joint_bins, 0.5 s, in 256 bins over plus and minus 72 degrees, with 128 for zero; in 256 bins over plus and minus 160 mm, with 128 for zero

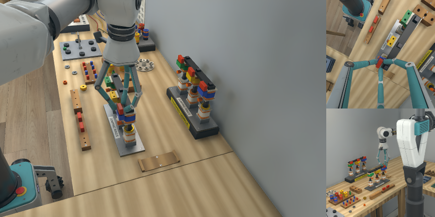R joints 54 65 -69 122 73 -88 60, 463 -311 167, -2 1 -100, 99 -10 -2, 23, tips 0 -19 200, 15 9 199, -15 9 199. Torso joints 498. Base. Camera 285 -829 630, 39 65 -65, 89 -45 8

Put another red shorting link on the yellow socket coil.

130 129 130 134 131 124 132 36 128 128 128 128 128 128 128 128 128 128 128 128 128
